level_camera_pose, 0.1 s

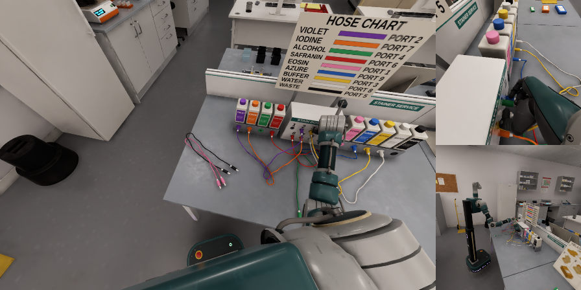R 490 604 459, -6 80 59, 89 31 -34, 14, tips 18 27 107, 17 67 108, 7 44 72, -10 40 64, -22 39 58. Base. Head -15 56. Camera 1514, 0 83 56, 100 0 0
R622651365494580559589531466014t500500500i500500500m500500500r500500500l500500500 B500500500 E500500

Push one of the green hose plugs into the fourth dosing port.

R622646361491580559591531473013i500499500m500499503r500500504l500500501
